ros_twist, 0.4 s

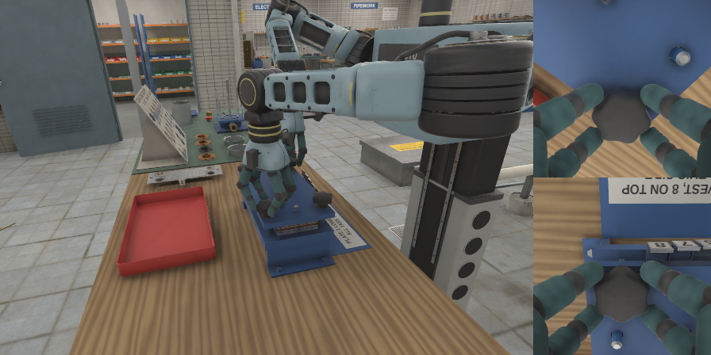R 348 -108 991, 0 0 -100, 0 100 0, 25, tips 19 -21 131, 19 20 131, -19 22 131, -19 -22 131. L 469 107 992, 0 0 -100, -63 77 0, 25, tips 19 20 131, 19 -21 131, -19 -22 131, -19 22 131. Base. Camera 603 631 1291, -23 -88 -41, -96 26 -3

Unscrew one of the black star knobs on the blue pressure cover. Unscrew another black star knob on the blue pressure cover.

right_twist: {linear: {x: 0.001, y: 0.000, z: 0.000}, angular: {x: 0.00, y: 0.00, z: 0.04}}
right_gripper: {position: 0.002}
right_thumb: {thumb_x: 0.000, thumb_y: 0.039, thumb_z: -0.016}
right_index: {index_x: 0.000, index_y: -0.056, index_z: -0.027}
right_middle: {middle_x: 0.000, middle_y: -0.058, middle_z: -0.026}
right_ring: {ring_x: 0.000, ring_y: 0.058, ring_z: -0.026}
left_twist: {linear: {x: -0.001, y: 0.001, z: 0.000}, angular: {x: 0.00, y: 0.00, z: 0.02}}
left_gripper: {position: 0.003}
left_thumb: {thumb_x: 0.000, thumb_y: -0.051, thumb_z: -0.023}
left_index: {index_x: 0.000, index_y: 0.077, index_z: -0.044}
left_middle: {middle_x: 0.000, middle_y: 0.079, middle_z: -0.045}
left_ring: {ring_x: 0.000, ring_y: -0.081, ring_z: -0.047}
cmd_vel: {linear: {x: 0.000, y: 0.000}, angular: {z: 0.000}}
